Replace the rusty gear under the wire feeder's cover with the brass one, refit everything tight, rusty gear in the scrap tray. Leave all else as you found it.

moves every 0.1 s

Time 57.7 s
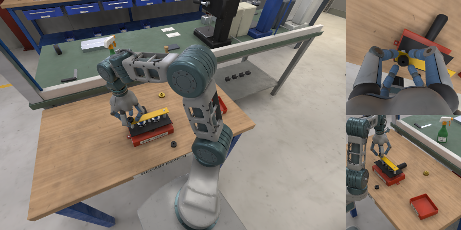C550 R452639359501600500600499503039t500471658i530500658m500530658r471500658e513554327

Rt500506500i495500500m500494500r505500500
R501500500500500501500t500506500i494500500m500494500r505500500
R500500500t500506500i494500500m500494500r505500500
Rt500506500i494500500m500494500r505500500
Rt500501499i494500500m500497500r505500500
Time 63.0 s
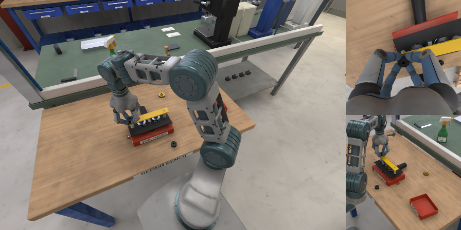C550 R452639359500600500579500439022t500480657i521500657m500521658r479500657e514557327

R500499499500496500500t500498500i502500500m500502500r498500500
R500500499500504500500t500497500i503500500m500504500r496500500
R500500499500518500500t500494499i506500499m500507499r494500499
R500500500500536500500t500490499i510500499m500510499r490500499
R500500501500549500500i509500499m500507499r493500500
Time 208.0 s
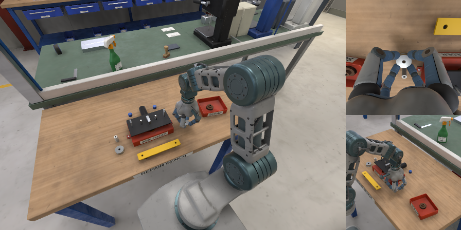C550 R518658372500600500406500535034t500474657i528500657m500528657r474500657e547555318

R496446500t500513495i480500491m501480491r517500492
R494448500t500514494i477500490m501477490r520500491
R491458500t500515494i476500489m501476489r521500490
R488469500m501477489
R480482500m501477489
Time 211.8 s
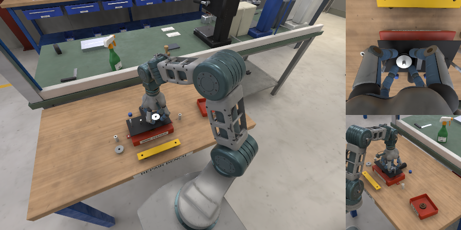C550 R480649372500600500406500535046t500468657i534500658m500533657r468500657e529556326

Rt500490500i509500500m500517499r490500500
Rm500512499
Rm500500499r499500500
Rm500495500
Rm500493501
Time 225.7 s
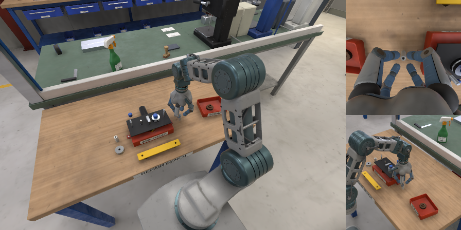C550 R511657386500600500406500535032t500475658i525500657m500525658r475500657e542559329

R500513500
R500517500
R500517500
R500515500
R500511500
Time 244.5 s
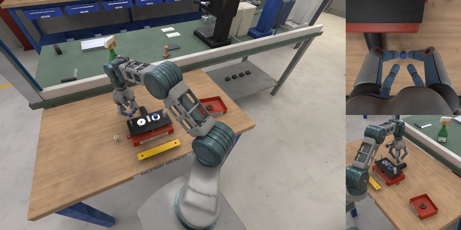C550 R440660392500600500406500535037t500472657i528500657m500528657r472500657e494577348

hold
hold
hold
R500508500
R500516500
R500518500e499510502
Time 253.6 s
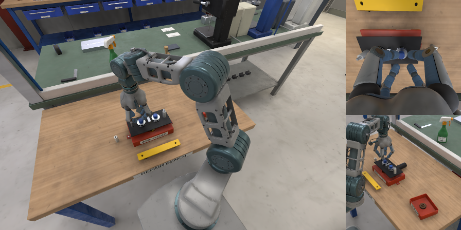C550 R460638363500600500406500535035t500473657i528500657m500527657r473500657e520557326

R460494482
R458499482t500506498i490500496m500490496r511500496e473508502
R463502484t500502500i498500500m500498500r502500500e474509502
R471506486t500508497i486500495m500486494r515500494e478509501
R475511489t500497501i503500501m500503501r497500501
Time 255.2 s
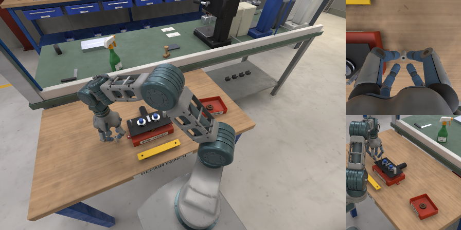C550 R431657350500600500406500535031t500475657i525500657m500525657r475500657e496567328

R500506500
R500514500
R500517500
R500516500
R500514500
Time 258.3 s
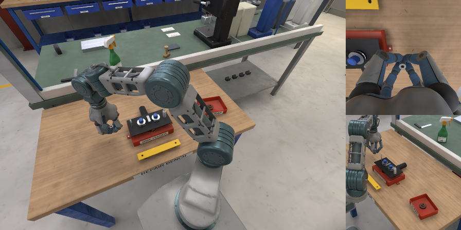C550 R432643350500600500406500535011t500484656i514500657m500514657r483500657e499564327

R507456503
R510468505
R517482508
R525493511
R535499516
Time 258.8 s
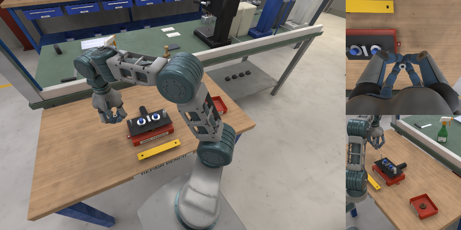C550 R441631354500600500406500535011t500484656i514500657m500514657r483500657e507559327

R539501518
R530505513
R516508507
R506507503
hold
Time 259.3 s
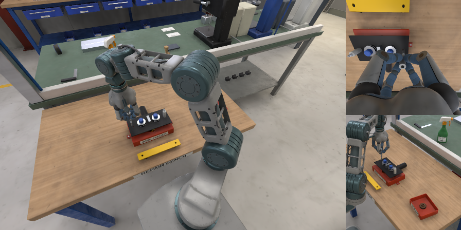C550 R452633359500600500406500535011t500484656i514500657m500514657r483500657e516557326

R500500500
hold
hold
Ri487499493m499486492r515499492
R500501500
R499502499
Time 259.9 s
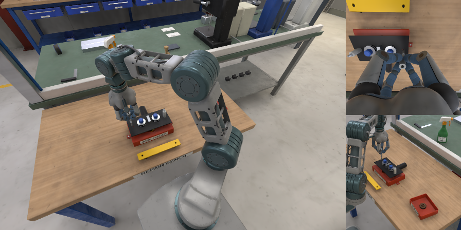C550 R452634359500600500406500535011t500484656i514500657m500514657r483500657e515557326

R499505499i487499493m499486492r515499492
R500508499i487499494m499486493r515499492
R500507500i488499494m499486493r515499492
R500504500i487499494m499487493r515499492
Ri487499493m499486492r515499492
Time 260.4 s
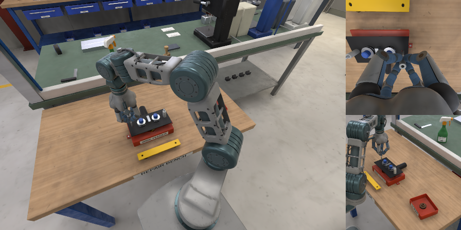C550 R452637359500600500406500535011t500484656i514500657m500514657r483500657e515558326

Ri487499493m499486492r515499492
Ri487499493m499486492r515499492
R500504500i487499493m499486493r515499492e501503499
R500512500i487499493m499487493r515499492e499506500
R501519500i487499493m498487493r515499492
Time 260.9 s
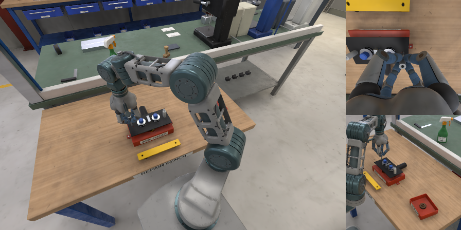C550 R452640359500600500406500535011t500484656i514500657m500514657r483500657e515559326

R500522500i487499493m498486493r515499492
R500522500i487499493m498486493r515499492
R500518500i487499493m498486493r515499492
R500511500t500504498i493499496m499493496r508499496
R500505500t500499500i499500500m500500499r501500500
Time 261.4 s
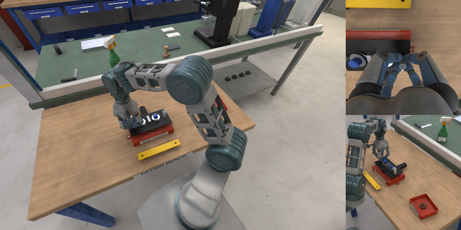C550 R452649359500600500406500535012t500483657i514500657m500514657r483500657e513561327

Rt500498500i502500500m500502500r498500500
Rt500496500i504500500m500504500r496500500
Rt500493500i510500500m500509500r493500500
Ri510500500m500509500r492500500
Ri507500500m500506500r496500500
Rt500499501
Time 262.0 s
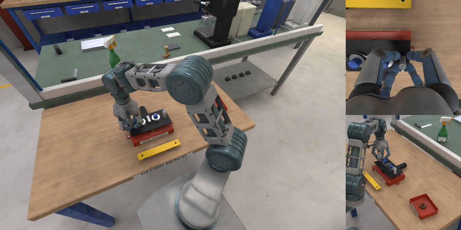C550 R452649359500600500406500535029t500476657i524500657m500524657r475500657e513561327

hold
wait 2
R500489500
R501478500
R501472499
R502472499t500494500i506500500m500506500r494500500
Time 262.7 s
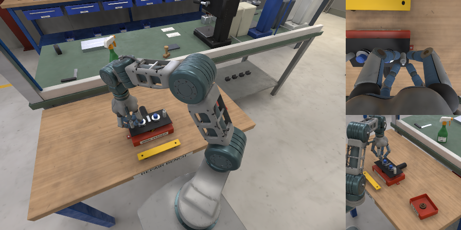C550 R452642359500600500406500535030t500476658i525500657m500524657r475500657e514559326

R505478498t500482500i518500500m500518500r482500500
R509485496t500480500i520500500m500520500r480500500
R514491493i515500500
R517495491m500508500
R523498489
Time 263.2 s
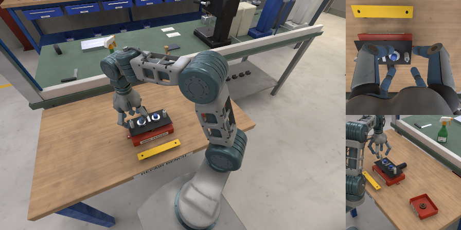C550 R457634357500600500406500535069t500456658i544500658m500543657r456500657e521556323

R528500487
R531501486
R531502485
R529503486
R526504487
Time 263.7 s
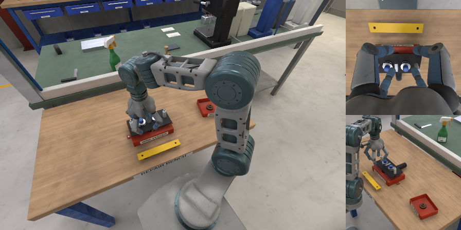C550 R472635349500600500406500535071t500455658i545500658m500545657r455500657e535552315

R521506490
R517507492
R511509495
R507509497
R503506499
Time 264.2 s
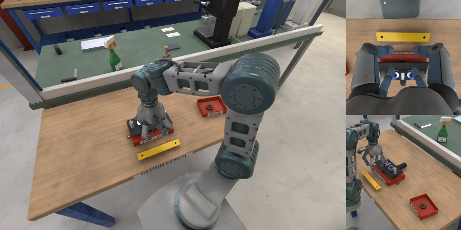C550 R482639345500600500406500535071t500455658i545500658m500545657r455500657e541551311

hold
hold
hold
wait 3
R503507493
R506514485
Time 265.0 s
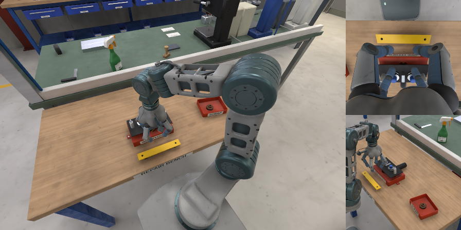C550 R483641343500600500406500535071t500455658i545500658m500545657r455500657e541551311

R508521481500501500500e504501490
R508525481
R507530485
R503533492
R501534497
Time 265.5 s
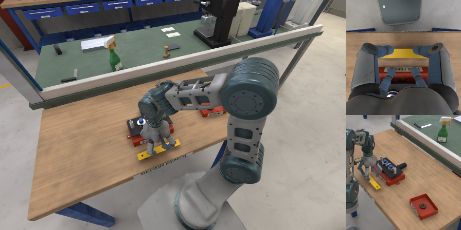C550 R486657336500600500407500536071t500455658i545500658m500545657r455500657e540552308

R501531498
R501524500
R500516500
R500508500
hold
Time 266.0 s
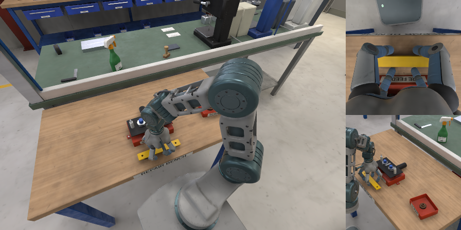C550 R486666335500600500407500536071t500455658i545500658m500545657r455500657e535554311

hold
Rt500506500i495500500m500495500r504500500
hold
Ri495500500r504500500
Rt500506500i495500500m500495500r504500500
Rt500506500i495500500m500495500r504500500
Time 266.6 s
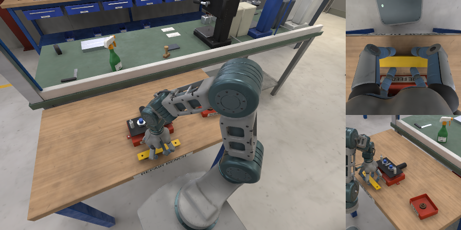C550 R486666336500600500407500536060t500461658i540500657m500540657r459500657e535554311

Rt500506500i495500500r504500500
Rt500506500i495500500m500495500r504500500
Rt500506500i495500500m500495500r504500501
Rt500500499i495500500m500500499r499500500
Rt500503499i496500499m500496499r503500500
Rt500507497i491500497m500490497r509500497
Rt500512496i486500495m500484495r516500495
Ri485500494m500483494r516500494
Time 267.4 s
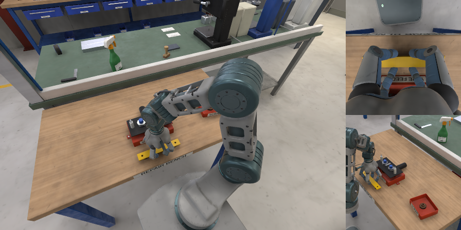C550 R486666336500600500407500536049t500468657i533500658m500536657r463500657e535554311

Rr515500495
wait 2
R500489500
R500477500
R499463501
R499454502
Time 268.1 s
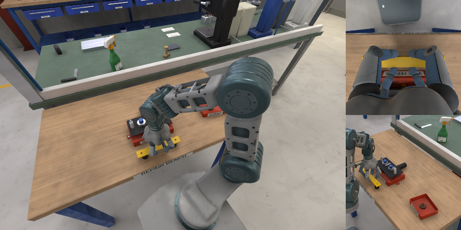C550 R486657336500600500407500536047t500469657i532500657m500535657r464500657e539552309

R498453504
R497458507
R495466510
R494474513
R492485518
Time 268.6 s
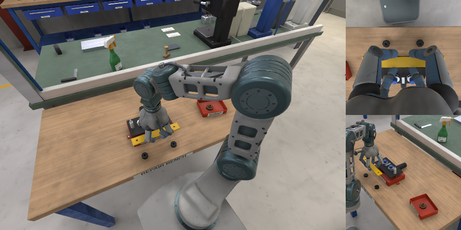C550 R484638339500600500407500536047t500469657i532500657m500535657r464500657e545550308

R489494525
R484498535
R481500543e473510523
R480501546501499500500
R482501543
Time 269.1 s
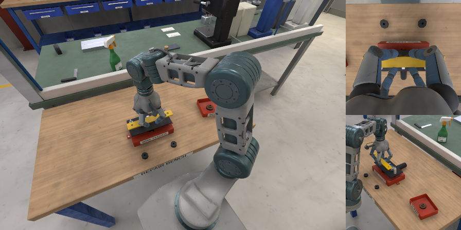C550 R477635356500600499407501536047t500469657i532500657m500535657r464500657e533554319

R486504531
R492508517
R497506505
hold
hold
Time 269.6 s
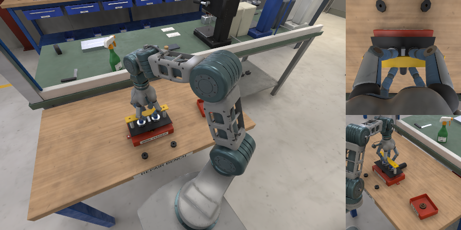C550 R471638368500600500406500535047t500469657i532500657m500535657r464500657e527556325

Rm499485495
R501500500m499485495
R501501500500501500500m499485495
R501503500500502500500m499485495
R500507500500502500500m499485495
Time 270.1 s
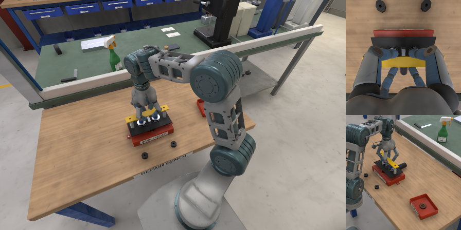C550 R472638368500600500407500537047t500469657i532500657m500535657r464500657e527556325

R500510500m499485495
R500507500m499485495
Rm498485495
Rm498485495
Rm498485495
Rm498485495
Rm498485495
R500500500m498485495
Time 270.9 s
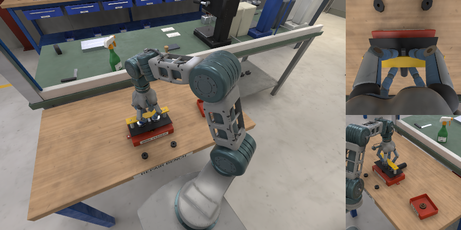C550 R472641368500600500407500538047t500469657i532500657m500535657r464500657e527557325

R500503500m498485495
R500507500t500507498i490500496m499488496r511500496
Rt500502499i496500499m500496499r504500499
R500502500t500499500i501500500m500501500r499500500
Rt500497500i503500500m500503500r497500500
Rt500495500i505500500m500505500r495500500
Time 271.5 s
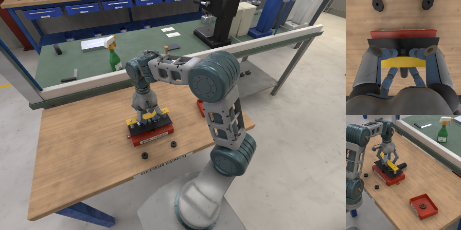C550 R472643368500600500407500537051t500467657i534500657m500537657r462500657e526557325

Rt500487500i511500500m500511500r489500500
Rt500487500i513500500m500512500r488500500
Rt500493500i507500500m500505500r495500500
Rt500499500i502500500m500499500r501500500
Rm500497500r504500500
Rt500501500
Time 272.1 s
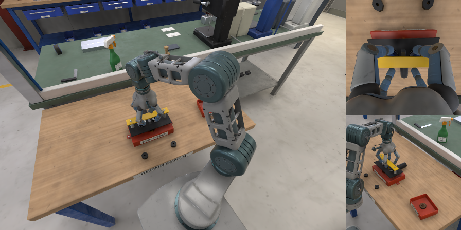C550 R472643368500600500407500538071t500455657i545500657m500545657r455500657e526557325

hold
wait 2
R500489500
R500480498500498500500
R499483486500486500500
R498492472500474500500
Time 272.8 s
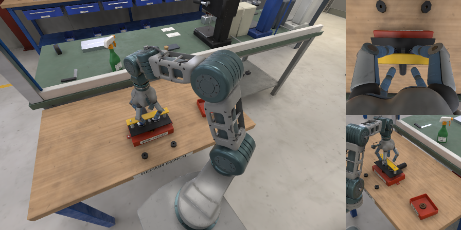C550 R472638365500600500405500530070t500455657i545500657m500544657r456500657e528555323

R497497458500468500500
R497499449500466500500t500506500i494500500m500494500r505500500
R496500446499466499500t500512500i488500500m500488500r511500500
R496500449499466499500r511500500
R496503460499467500500t500503499i495500499m500495499r505500499
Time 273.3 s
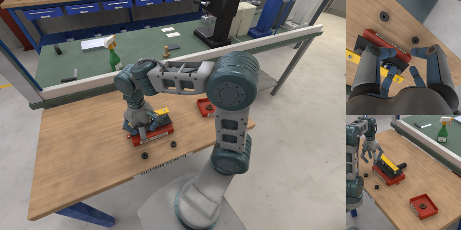C550 R470637340500600501405500469051t500465658i536500657m500536657r464500657e534551314

R498507471499467500500t500503500i497500500m500497500r503500500e503500492
R499516480499466500500t500503499i496500499m500496499r504500499
R499525485500466500500t500508498i490500497m500490497r509500497
R498535490500467500500t500501500i498500500m500498500r502500500
R499541494500467500500t500503499i494500498m500494498r506500498
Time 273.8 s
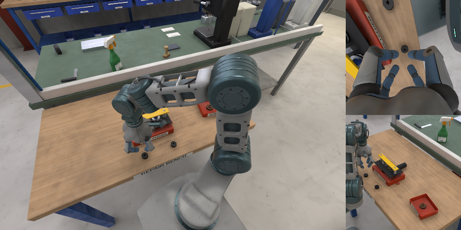C550 R469648329500600500441500419038t500471656i528500656m500528656r471500655e532552312

R500539496500467500500t500497502i504500502m500504502r497500502
R500531499500469500500
R500517500500480500500t500497501m500505502r496500502
hold
R501500500500499501500
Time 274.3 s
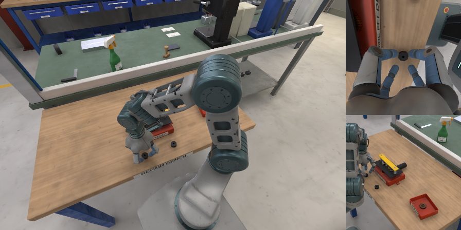C550 R469661328501600500480500402045t500468657i531500657m500532657r468500657e525553314

Ri501500500
hold
R500499500
hold
hold
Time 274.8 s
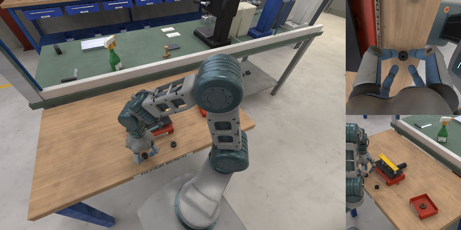C550 R469661328500600500480500402046t500468657i532500657m500532658r468500657e526553314

R500506500500506500500
R500511500500512500500
R500513500500513500500
R500512500500511500500
R500511500500507500500
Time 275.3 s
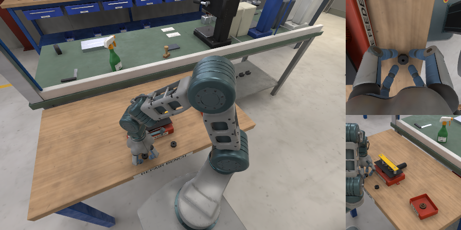C550 R469666328500600500462500407046t500468657i532500657m500532658r468500657e523555315

R500509500e496505499
R500505500
R500502500
hold
Rt500505500i495500500m500495500r505500500
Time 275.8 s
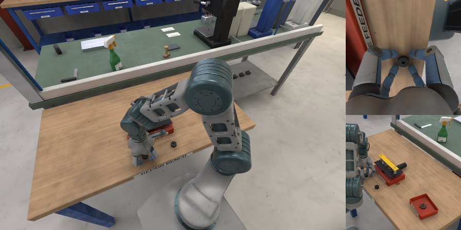C550 R469668328500600500461500408045t500468657i532500657m500532658r468500657e522556315

hold
Ri495500500m500495500r505500500
Rt500505500i495500500m500495500r505500500
Rt500505500i495500500m500495500r505500500
Rt500505500i495500500m500495500r505500500
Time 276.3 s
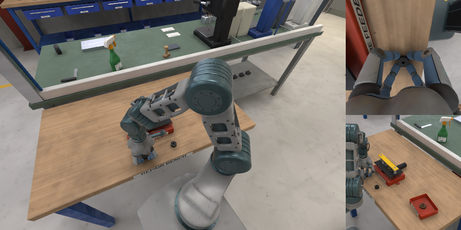C550 R469668328500600500462500408030t500476657i525500657m500525658r476500657e522556315

Rt500505500i495500500m500495500r505500500
Rt500505500i495500500m500494500r505500500
Rt500504498i493500497m500493497r507500497
Rt500513493i479500489m500479489r521500489
Rt500521487i468500479m500467478r532500479
Rt500523487i465500477m500465476r535500477
